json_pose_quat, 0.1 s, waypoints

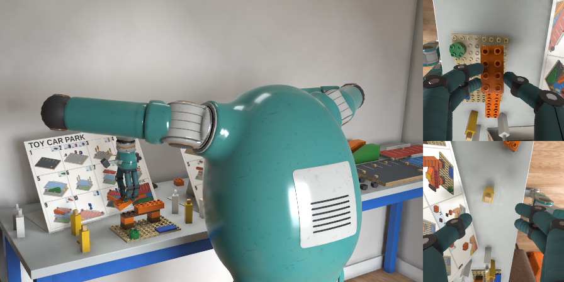R 394 -259 155, 0 0 -100, -100 -9 0, 57, tips 0 -38 146, 12 37 147, -12 37 146. L 432 230 119, 1 0 -100, 100 6 1, 26, tips 0 21 146, 12 -21 146, -12 -23 147. Base. Camera -1074 863 714, 82 -51 -25, -53 -85 3
{"right": {"position": [0.394, -0.259, 0.155], "rotation": [0.000, -0.739, 0.674, 0.001], "gripper": 0.057, "thumb": [0.000, -0.038, 0.146], "index": [0.012, 0.037, 0.147], "middle": [-0.012, 0.037, 0.146]}, "left": {"position": [0.432, 0.230, 0.119], "rotation": [0.003, 0.687, 0.727, 0.006], "gripper": 0.026, "thumb": [0.000, 0.021, 0.146], "index": [0.012, -0.021, 0.146], "middle": [-0.012, -0.023, 0.147]}, "base": [0.000, 0.000, 0.000]}

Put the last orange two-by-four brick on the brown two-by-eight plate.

{"right": {"position": [0.394, -0.258, 0.155], "index": [0.012, 0.036, 0.147]}, "left": {"position": [0.432, 0.218, 0.105], "rotation": [0.005, 0.687, 0.727, 0.005], "gripper": 0.011, "thumb": [0.000, 0.015, 0.144], "middle": [-0.012, -0.016, 0.145]}}
